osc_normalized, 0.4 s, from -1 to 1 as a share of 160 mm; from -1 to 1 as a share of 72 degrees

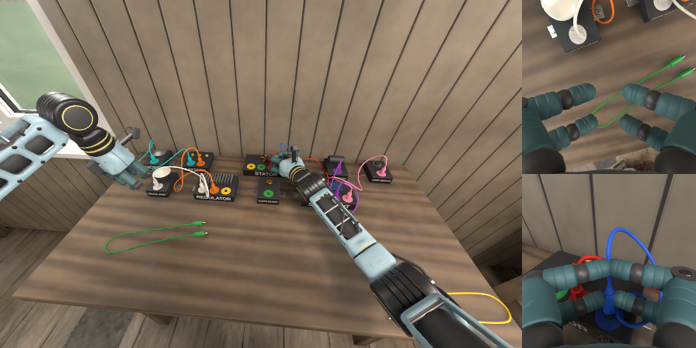R 735 -15 74, 90 40 -19, 41 -91 2, 0, tips 19 -4 106, 19 5 107, -19 11 106, -19 -11 106. L 484 377 147, 17 -6 -98, -35 -94 0, 22, tips 19 19 109, 19 -19 109, -19 -19 109, -19 19 109. Base. Camera 136 9 527, 73 6 -68, 8 -100 0

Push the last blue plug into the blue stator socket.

[-0.033, -0.013, -0.070, -0.001, 0.003, 0.000, 1.00, 0.000, 0.000, 0.000, 0.000, 0.000, 0.000, 0.000, 0.000, 0.000, 0.000, 0.000, 0.000, -0.002, 0.000, 0.001, 0.000, 0.000, 0.000, 0.60, 0.000, 0.000, 0.000, 0.000, 0.000, 0.000, 0.000, 0.000, 0.000, 0.000, 0.000, 0.000, 0.000, 0.000, 0.000]
